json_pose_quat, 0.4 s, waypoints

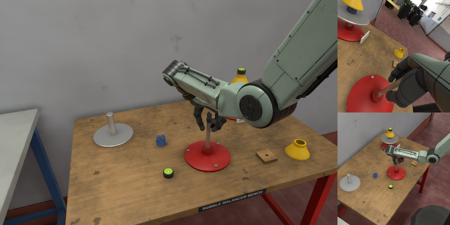R 555 88 148, -1 0 -100, -11 -99 0, 22, tips 19 34 148, 31 75 150, 8 75 149, -13 50 70. Base. Camera -183 350 669, 85 -13 -51, -17 -99 -4
{"arm": {"position": [0.555, 0.088, 0.148], "rotation": [0.000, -0.998, 0.056, 0.004], "gripper": 0.022, "thumb": [0.019, 0.034, 0.148], "index": [0.031, 0.075, 0.150], "middle": [0.008, 0.075, 0.149], "ring": [-0.013, 0.050, 0.070]}, "base": [0.000, 0.000, 0.000]}

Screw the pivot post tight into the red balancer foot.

{"arm": {"rotation": [-0.001, -0.971, -0.240, 0.003], "gripper": 0.023, "index": [0.031, 0.077, 0.150], "middle": [0.008, 0.078, 0.150], "ring": [-0.013, 0.049, 0.078]}}
